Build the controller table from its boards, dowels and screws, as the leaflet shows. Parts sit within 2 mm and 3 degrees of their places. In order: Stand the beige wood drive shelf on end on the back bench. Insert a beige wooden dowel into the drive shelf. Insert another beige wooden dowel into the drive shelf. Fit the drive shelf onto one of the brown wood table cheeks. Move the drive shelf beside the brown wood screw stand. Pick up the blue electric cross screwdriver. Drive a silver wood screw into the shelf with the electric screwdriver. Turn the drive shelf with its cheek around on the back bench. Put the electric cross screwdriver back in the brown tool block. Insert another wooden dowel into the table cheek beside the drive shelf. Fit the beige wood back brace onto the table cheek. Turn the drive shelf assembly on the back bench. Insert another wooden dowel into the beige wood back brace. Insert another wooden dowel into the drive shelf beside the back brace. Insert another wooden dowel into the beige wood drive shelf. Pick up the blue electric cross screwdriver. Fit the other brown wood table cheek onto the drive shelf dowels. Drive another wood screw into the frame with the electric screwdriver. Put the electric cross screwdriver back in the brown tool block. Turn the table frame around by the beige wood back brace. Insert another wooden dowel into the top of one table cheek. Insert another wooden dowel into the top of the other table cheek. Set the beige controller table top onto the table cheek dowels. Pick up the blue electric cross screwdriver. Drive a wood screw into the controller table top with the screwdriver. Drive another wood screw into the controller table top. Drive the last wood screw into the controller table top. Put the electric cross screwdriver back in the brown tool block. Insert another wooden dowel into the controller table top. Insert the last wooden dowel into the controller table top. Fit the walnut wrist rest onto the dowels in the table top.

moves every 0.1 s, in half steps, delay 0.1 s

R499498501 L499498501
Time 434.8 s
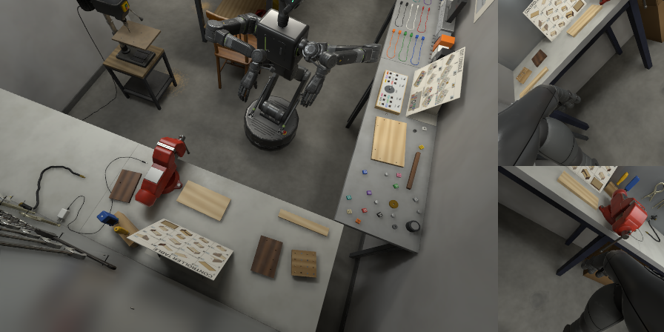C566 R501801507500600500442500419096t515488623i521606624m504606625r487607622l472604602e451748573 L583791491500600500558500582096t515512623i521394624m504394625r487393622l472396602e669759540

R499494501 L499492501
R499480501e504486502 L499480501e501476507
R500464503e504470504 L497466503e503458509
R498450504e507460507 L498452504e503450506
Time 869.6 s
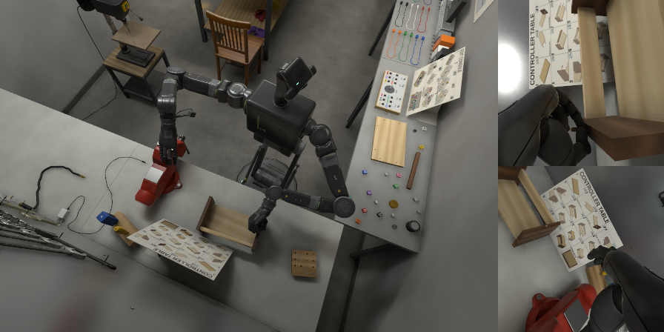C566 R411761393483599499505500400096t515469612i521624612m504624614r488624610l471620589e408746487 L509813305512566426595515529000t518462606i519447609m507455563r490457556l478458551e602775327

L504524499
L501516499
L501508499t503480487i505520485
L500506500t501493496i502508496
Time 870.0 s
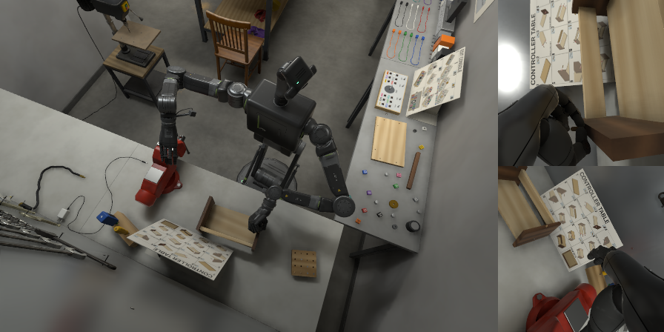C566 R411761393483599499505500400096t515469612i521624612m504624614r488624610l471620589e408746487 L509813305512566426595515529000t517462606i519447609m507455563r490457556l478458551e602776327

Lt500501500i500499500
hold
Lt500502500i499497500
Lt500503500i499497500
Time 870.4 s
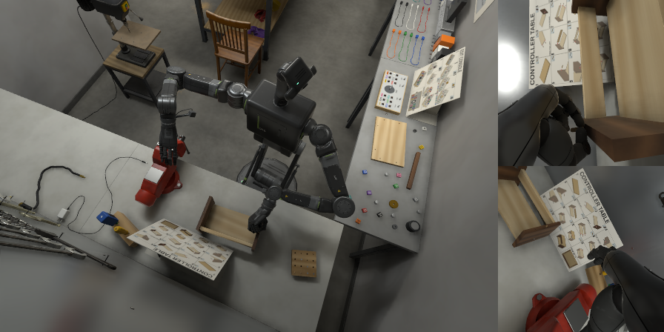C566 R411762393483599499505500400096t515469612i521624612m504624614r488624610l471620589e408746487 L509813305512566426595515529000t517462606i519446609m507455563r490457556l478458551e602776327

Lt501508502i499492500m500500502r500501501l500501501
Lt501508502i499492500m500501506r500501502
Lt502508501i499496499r500502506l500501504
Lm500500506r500501504l501502505
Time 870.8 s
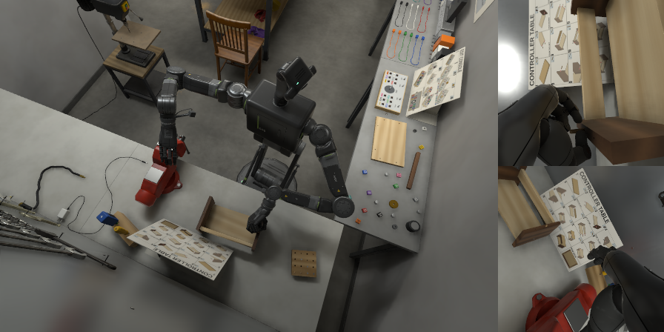C566 R411762393483599499505500400096t515469612i521624612m504624614r488624610l471620589e408746487 L508814305512566426595514529004t516467606i518438608m507456567r490458557l478459552e602776327

L507502499t503505502i500501500m500500506r500503504l501501505
L507490496t504504501r500502503
L510480493i500501500r500501503l500499503
L509472492t502502502l500500502
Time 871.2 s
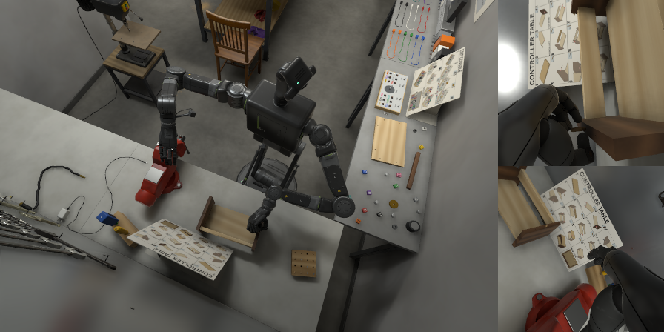C566 R411762393483599499505500400096t515469612i521624612m504624614r488624610l471620589e408746487 L509813305513567427595514529009t518471606i518439608m507457573r490461563l478461557e602776327

L509472495t499496501
L506482497t498494499m499500501r500499501
Lt498495499r500499501l501500501
Lr500499501
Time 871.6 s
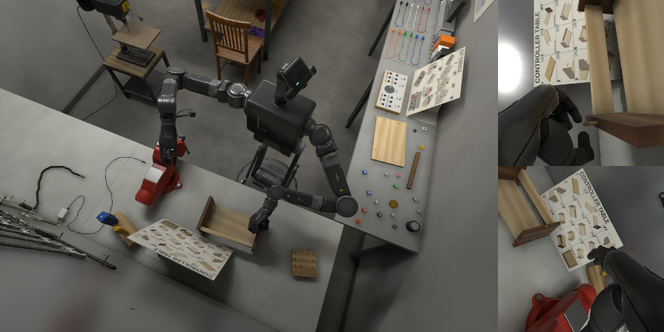C566 R411761393483599499505500400096t515469612i521624612m504624614r488624610l471620589e408746487 L510808304513566426595514529005t518468606i518439608m506457574r490460565l478461559e604773327

Li500503500
Lt500497500i500505500
Li501505500
Lt501497500i501506500
Li501505500
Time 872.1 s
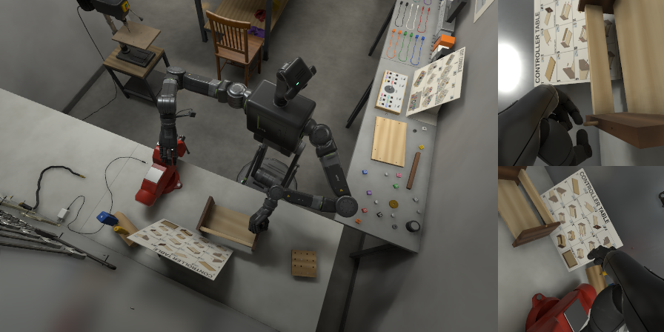C566 R411762393483599499505500400096t515469612i521624612m504624614r488624610l471620589e408746487 L510808304513566426595514529000t517465606i518443608m506457574r490460566l479461560e604773327

Lt500498500i500505499
Lt500497500i500500499
Lt500497500
Lt500496500
Lt500496500
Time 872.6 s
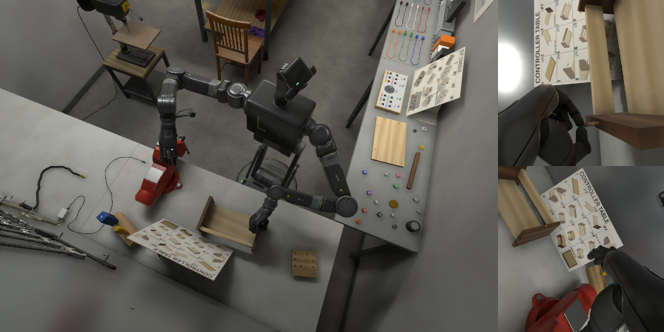C566 R411762393483599499505500400096t515469612i521624612m504624614r488624610l471620589e408746487 L510808303513566426595514529000t518461607i519445608m506457574r490460566l479461560e604773327

Lt500495496i501507496m500500499r500500499l500500499
L503508500t502488491i503515491m500500497r500500497l500500497
L503518500t503482485i505521484
L504526502t504480484i505522483m500500497r500500497l501500497e501504501
L506534503t504479484i505522483m500500497r500500497
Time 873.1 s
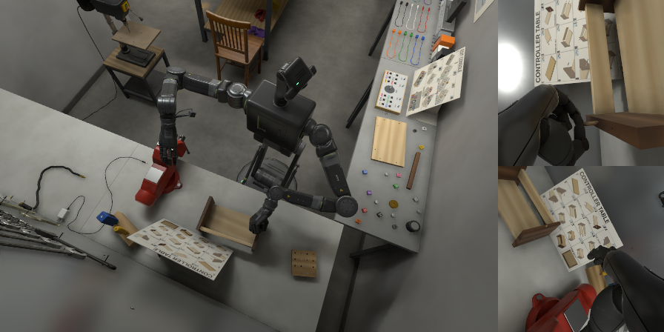C566 R411761393483599499505500400096t515469612i521624612m504624614r488624610l471620589e408746487 L510809303512566426594515529000t517457604i519447607m506457572r490460563l479461557e604774327

L506538503m500500497l501500498
L507542504m500500497r500500497l500500498
L508544503t505480484m500500497l500500498
L508546503m500500497r499499497l500500498
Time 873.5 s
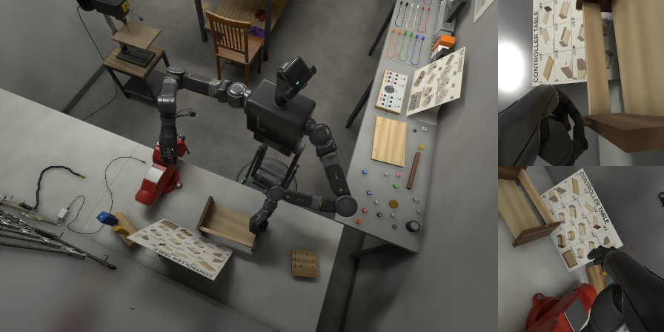C566 R411761393483599499505500400096t515469612i521624612m504624614r488624610l471620589e408746487 L510811303512566425594516529000t516455604i519447606m506456568r491460560l479460555e604774327

L508542503m500500497l500499498
Lt507481484i505523483m500500497
Lt507480484m500499498r500499499l500499499
L507530504l500499499
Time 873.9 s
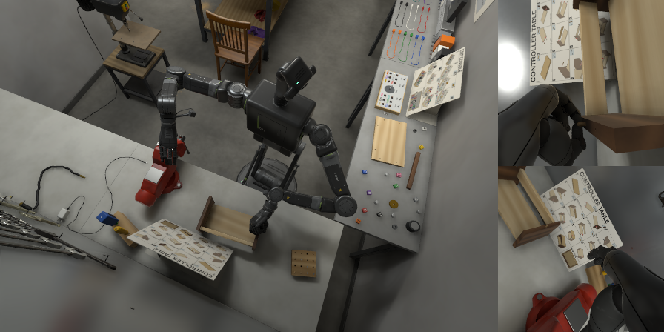C566 R411762393483599499505500400096t515469612i521624612m504624614r488624610l471620589e408746487 L510814302512566426594516529000t514455604i519448606m506456564r490459557l479459552e604775328

Lm500499499r500499499
L507526504r500499499l500499499
L506518506r500498499
L503510506t508480483i506523482
L503502506
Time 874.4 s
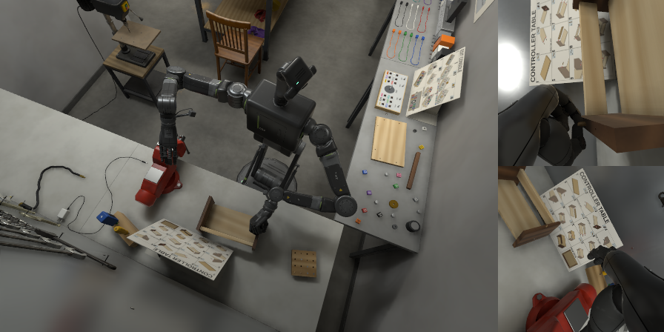C566 R411762393483599499505500400096t515469612i521624612m504624614r488624610l471620589e408746487 L510814303512566426594516529000t514454605i519448607m506455563r490458556l478458551e604775328

L503498506t507482485i505520484m500500501r500500501l500500501
Lt505493494i502508493m500500504r499500503l501502503
Lt504507500i500494499m500501509r500502507l501502506
Lt503513501i499489500m500501506r500503508l501502506
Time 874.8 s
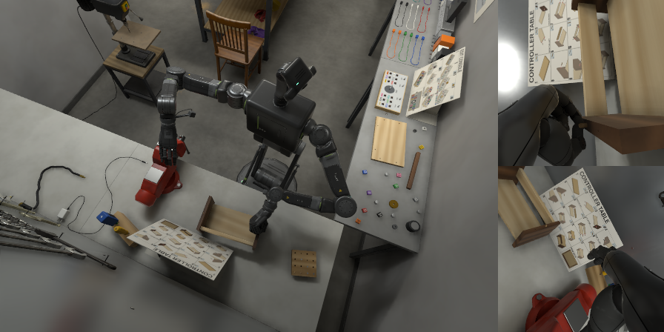C566 R411762393483599499505500400096t515469612i521624612m504624614r488624610l471620589e408746487 L510813303513567427595514529000t514454605i519450607m506455564r490457557l478459552e604775327

Lt503513502i498489501r500502506
Li499488502m500500502r500501503l500501503
Lt503513502r500500502
Lt503514502i499487502m500500502
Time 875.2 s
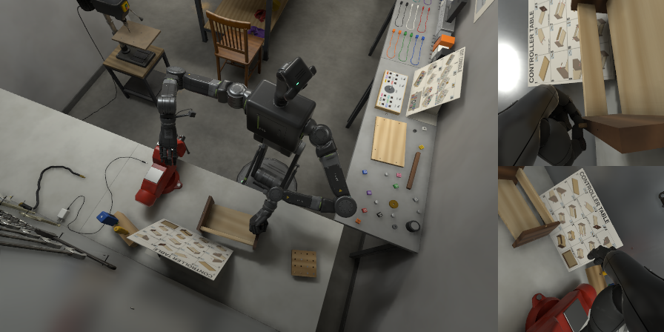C566 R411761393483599499505500400096t515469612i521624612m504624614r488624610l471620589e408746487 L510813303513567426595514529000t514455604i520450606m506456571r490460565l479461559e604775327

Li499486502m500500502
Lt502515501i499485502m500500502
Lt502516501m500500502
Li500484502
Lt501517501i500483502
Li500482502
Lt501518501
Lt501519501i500481503
hold
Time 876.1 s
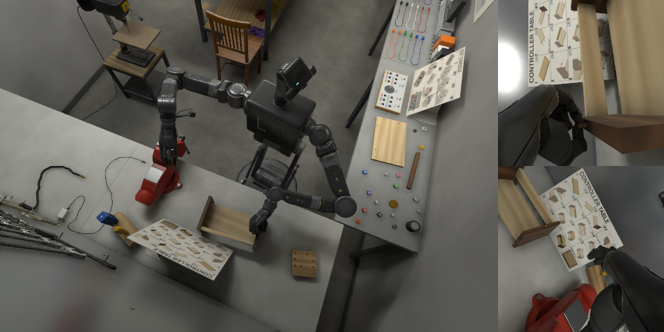C566 R411762393483599499505500400096t515469612i521624612m504624614r488624610l471620589e408746487 L510813303513567426595514529000t514456605i520450606m506457574r490460566l478461560e604775327

L501498501t501511501i500490502
L501496501506502500500t501501501i499500500
L500492500516502502500t501498500i499503499
L500486497524502505500t501498500i499503499
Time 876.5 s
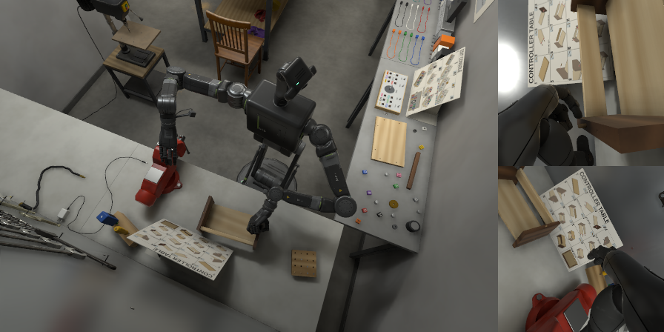C566 R411762393483599499505500400096t515469612i521624612m504624614r488624610l471620589e408746487 L510813304512568427595514529013t516473606i520433609m506457574r490460566l478461560e604775327

L500486497531504506500t501497500i499503500
L500486497534504509500i499502500
L501486499535504508500
L500486500535504508500t501499500i500501500
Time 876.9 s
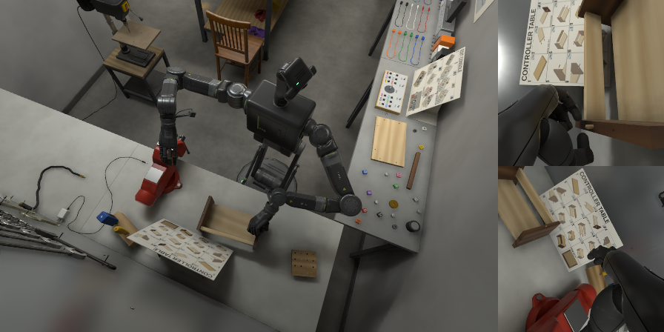C566 R411762393483599499505500400096t515469612i521624612m504624614r488624610l471620589e408746487 L510812304507581442595512529008t517470606i519436608m506457574r490460566l478461560e607770327

L499484499535504508500t500499500i500501500e516472499
L499486499532504508500t500499500i500501500e513474499
L500486497528504506500
L500492500518502505500i500501500
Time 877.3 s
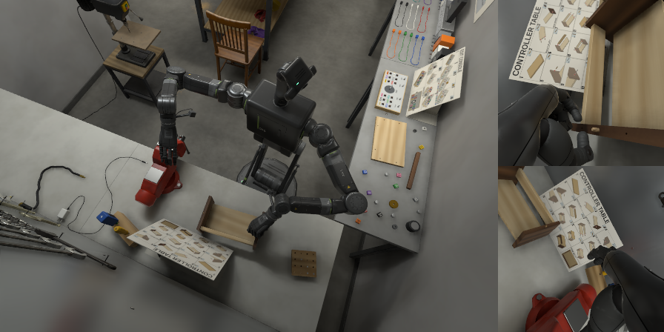C566 R411761393483599499505500400096t515469612i521624612m504624614r488624610l471620589e408746487 L509809304501593464595510529006t517468606i518437608m506457574r490460566l478461560e610765327

Lt500499500
L503498500503500500500
L503498500
hold
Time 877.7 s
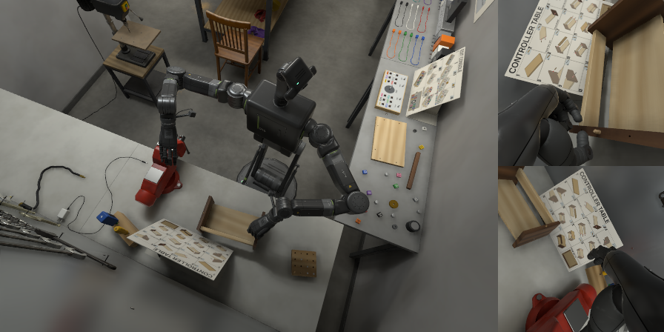C566 R411762393483599499505500400096t515469612i521624612m504624614r488624610l471620589e408746487 L509808305499596472595509529005t517468606i518438608m506457574r490460566l478461560e611764327

hold
hold
L501500501
L501502501
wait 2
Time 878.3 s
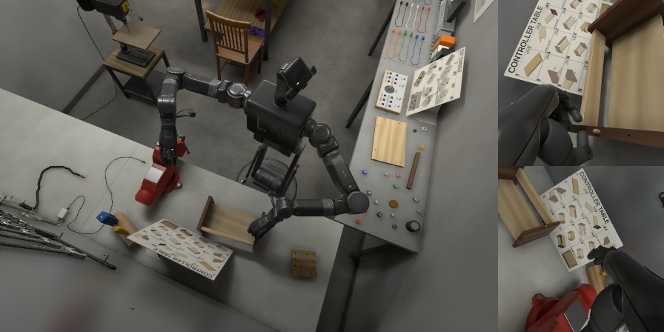C566 R411762393483599499505500400096t515469612i521624612m504624614r488624610l471620589e408746487 L509809305499596472595509529005t517467606i518438608m506457574r490460566l478461560e611764327

L500498500
hold
L501498501
L504502504
L508508509
L511510509
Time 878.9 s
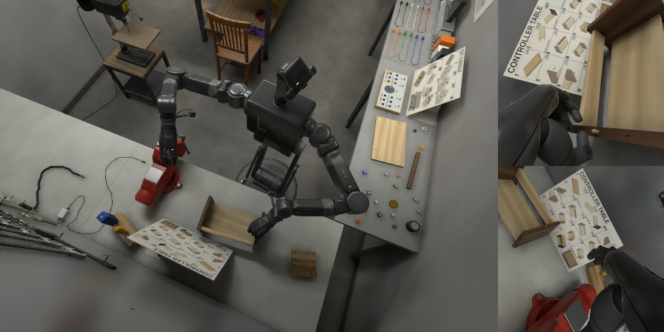C566 R411762393483599499505500400096t515469612i521624612m504624614r488624610l471620589e408746487 L509809305499596472595509529005t517467606i518438608m506457574r490460566l478461560e611764327

L510510507
hold
hold
hold
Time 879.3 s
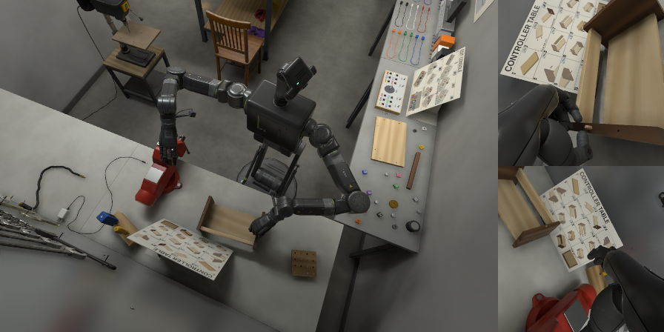C566 R411761393483599499505500400096t515469612i521624612m504624614r488624610l471620589e408746487 L510811307499596472595509529005t517467606i518438608m506457574r490460566l478461560e613765328

Lt500496500i500505500
hold
Li500506500
Lt500498500i500506500
Li501506500
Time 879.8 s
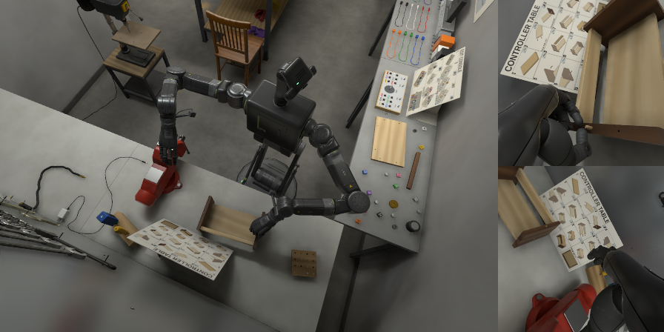C566 R411762393483599499505500400096t515469612i521624612m504624614r488624610l471620589e408746487 L510811307499596472595509529000t517464607i518444608m506457574r490460566l478461560e613765328

Lt500498500
Lt500498500i500502499
Lt500496500i500501499
Lt500495499
Lt501498498i501503498
L503504500t501499498m500500498r500500498l501499498
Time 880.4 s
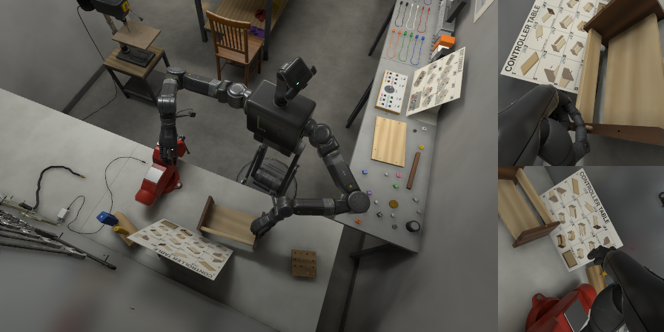C566 R411762393483599499505500400096t515469612i521624612m504624614r488624610l471620589e408746487 L510811307499596472595509529000t517460607i519448608m506457574r490460566l478461560e612765328

L503512500m500500497r500500497l501500497
L503518500t500498499m500500497r500500497l501500497
L504520502m500500497r500500497l500500498
L507526502m500500497r500499498
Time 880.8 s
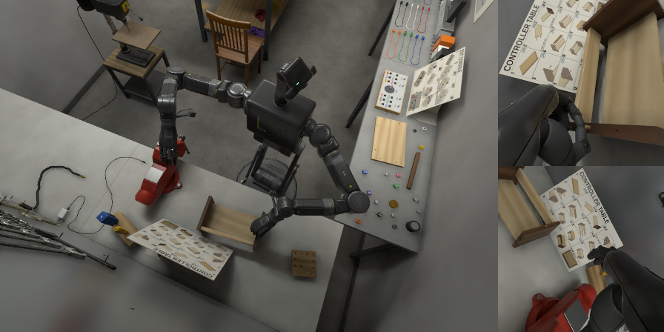C566 R411761393483599499505500400096t515469612i521624612m504624614r488624610l471620589e408746487 L510812306499596472595510529000t518461606i520450606m506456571r490460563l479461557e613766328

L508534500r500499498l500499499
L508540500l500499499
L508544500t500496500i500504501m500500501
L510546499r500500501l500500501
